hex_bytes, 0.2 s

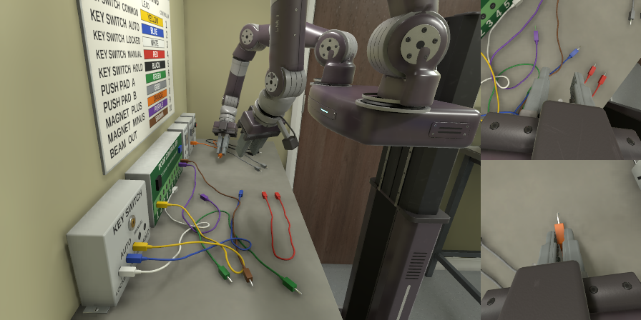R -62 374 1055, -12 82 -57, -97 2 23, 11. L 27 228 670, -28 82 50, 87 -1 50, 31. Base. Camera 419, 1 36 93, 100 -4 0

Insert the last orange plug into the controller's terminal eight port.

A4C7C776968B81B9FCFFF800800800800800800ABC800800800
